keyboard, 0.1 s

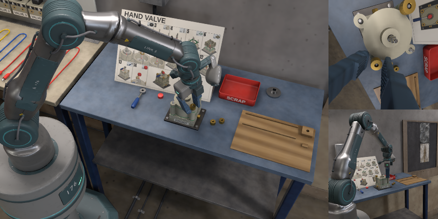R 106 941 869, 17 98 13, 79 -21 57, 29. Base. Camera 1055, -1 75 67, 100 1 0

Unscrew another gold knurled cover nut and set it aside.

> f1 s1 e1
